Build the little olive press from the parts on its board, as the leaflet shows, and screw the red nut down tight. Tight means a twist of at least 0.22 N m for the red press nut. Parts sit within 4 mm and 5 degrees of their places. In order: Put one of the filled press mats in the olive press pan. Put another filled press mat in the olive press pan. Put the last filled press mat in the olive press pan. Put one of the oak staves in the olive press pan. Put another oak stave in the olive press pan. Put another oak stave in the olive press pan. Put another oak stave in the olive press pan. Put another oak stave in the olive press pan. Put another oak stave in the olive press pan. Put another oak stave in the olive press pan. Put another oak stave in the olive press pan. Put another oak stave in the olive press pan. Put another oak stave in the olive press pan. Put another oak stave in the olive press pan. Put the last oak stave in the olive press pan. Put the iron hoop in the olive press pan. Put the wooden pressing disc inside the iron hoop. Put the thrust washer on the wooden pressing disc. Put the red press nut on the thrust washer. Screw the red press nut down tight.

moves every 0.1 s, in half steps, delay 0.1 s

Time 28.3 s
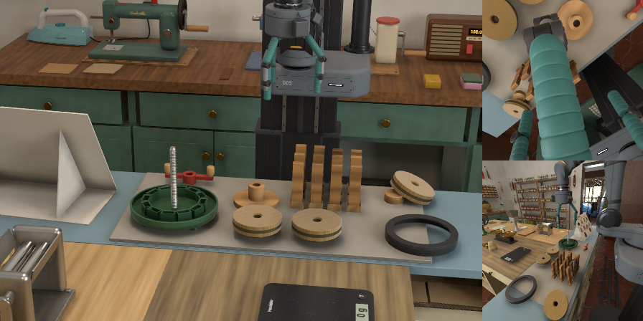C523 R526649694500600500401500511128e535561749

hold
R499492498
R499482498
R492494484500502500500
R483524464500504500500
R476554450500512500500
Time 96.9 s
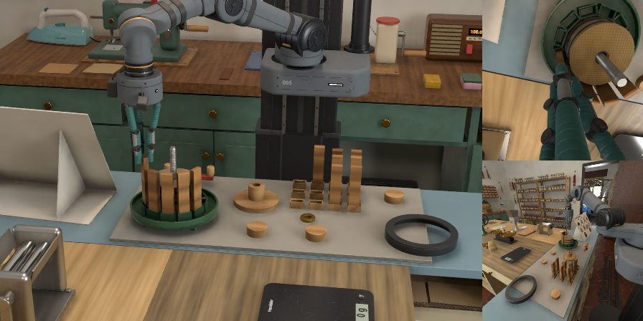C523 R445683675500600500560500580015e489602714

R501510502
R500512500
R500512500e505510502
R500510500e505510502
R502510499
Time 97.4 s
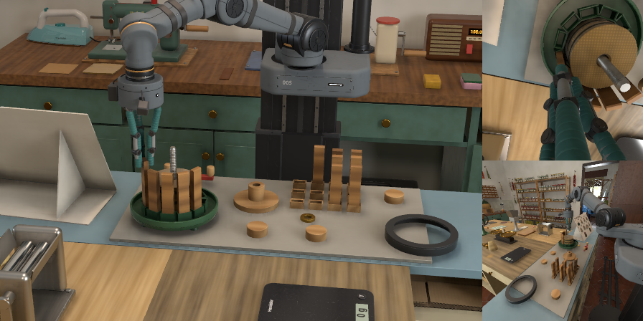C523 R445685676500600501561500580015e489603714

R500510500500502500500
R500512500
R500512500
R502510499
R500506500
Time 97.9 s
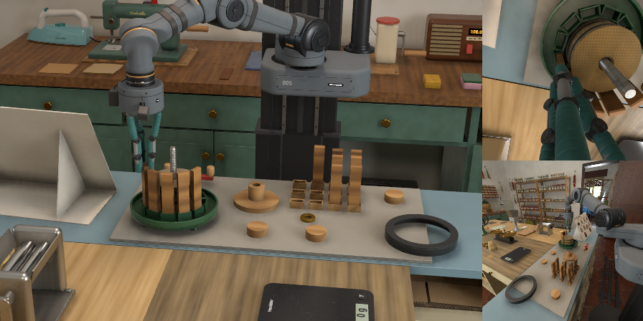C523 R445688676500600500561500579015e489605713

hold
hold
R500500500500500500514
R500500500500500500512
R500498500
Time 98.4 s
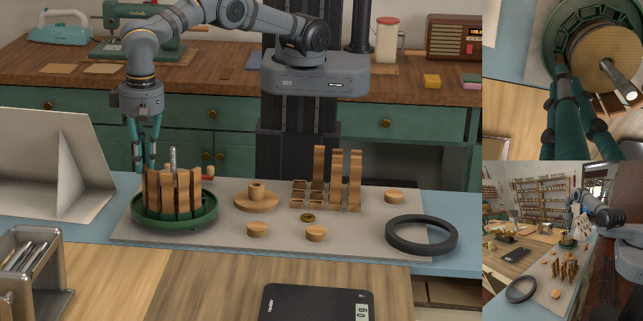C523 R446689676500600500561500579017e489605713

R498496501
R498482501
R502464499
R513438502500498500500
R530420509500496500500
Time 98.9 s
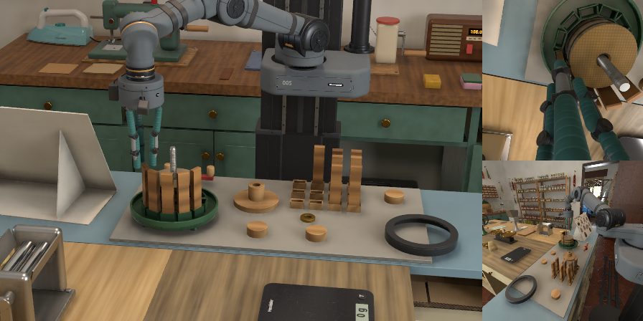C523 R446683676500600500561500579027e489603714

R555428523500490500500
R579448533502482499505
R593470539502472499500
R598490541502466499500
R600502544504464498500
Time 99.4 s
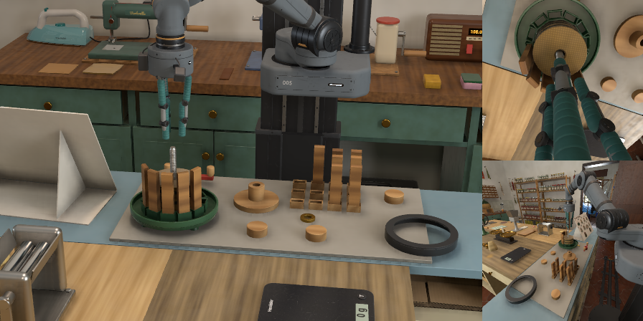C523 R464669683499600499547501588032e505587721

R599506545504464498500
R599510545502464499500
R600512544502462499500
R600512544504462498500
R598512543504464498500
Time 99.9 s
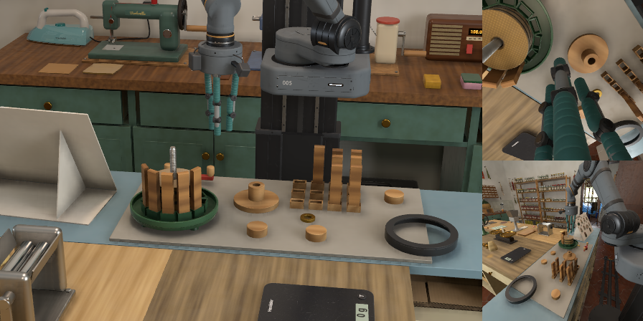C523 R491671695499600499513501599032e528576732

R597514542502464499500
R598514543502464499500e567484541
R599512545502464499500e563486546
R599514545502464499500
R597516542504468498500
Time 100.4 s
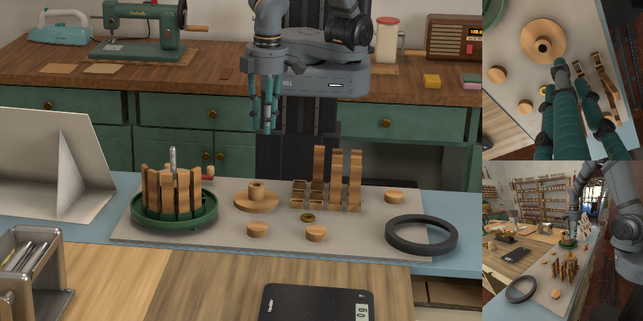C523 R518675708499600499478501598032e548570745

R594520541504474498500
R592524542501480497500
R589530539501488497500
R571536531
R550540521
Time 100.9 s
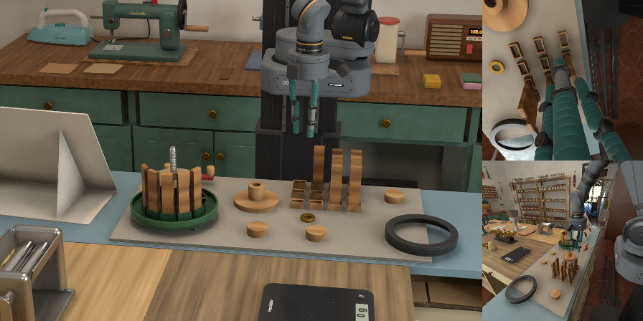C523 R543682719500600500460500592032e561566754

R526534511
R509522504500500500500
R501512502
hold
hold
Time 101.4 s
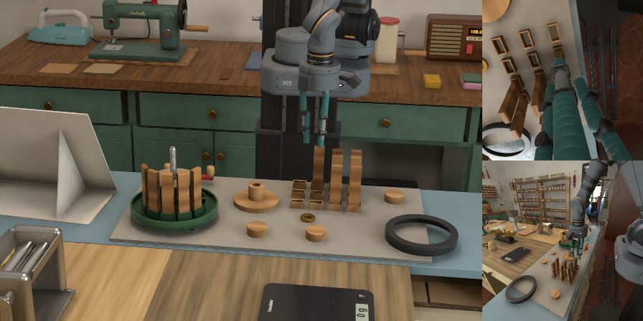C523 R548689721500600500460500592032e563568753

hold
R499512498
R499526498500502500477
R499532498
R500526500
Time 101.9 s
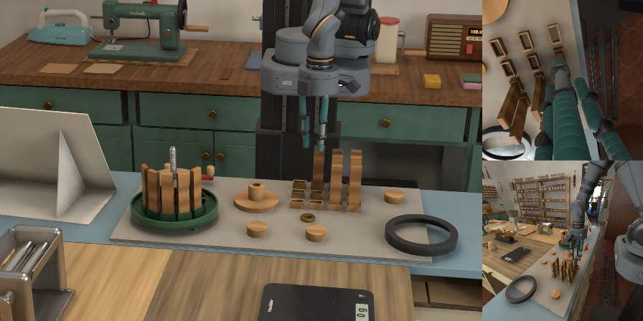C523 R548692721500600500461500592030e561570751

R501514502
hold
R500502500
hold
hold
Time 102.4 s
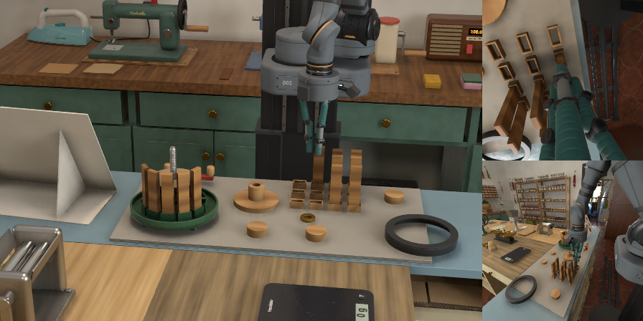C523 R548695721500600500461500592015e560571748

R499498498
R499484498
R496466497
R478448493
R457438487500504500500
R431442480500512500500
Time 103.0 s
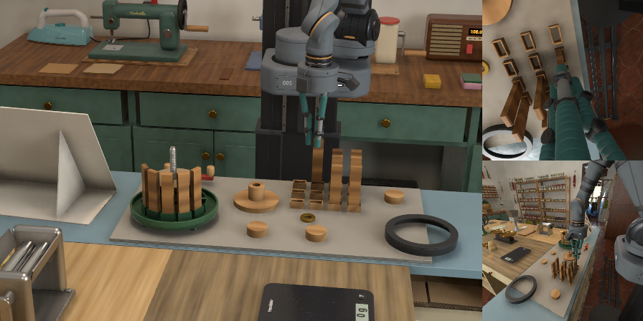C523 R546688720500600500461500592015e562568752

R410452475502522499500
R407464474502530499500
R412476474500536500500
R420480477498538501500
R423482479498538501500e461512482
